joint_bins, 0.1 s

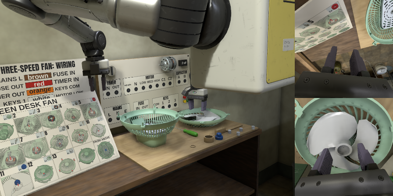R joints 86 54 -119 87 -91 57 -69, 525 -391 103, 0 0 -100, 97 24 0, 60. L joints 109 32 -120 99 104 -68 26, 541 163 292, 0 -1 -100, -56 -83 0, 32. Torso joints 427. Base. Camera -314 591 431, 77 -60 -20, -62 -78 -6

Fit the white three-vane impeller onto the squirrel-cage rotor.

128 130 129 125 130 128 125 162 128 128 128 128 128 128 128 88 128 128 128 128
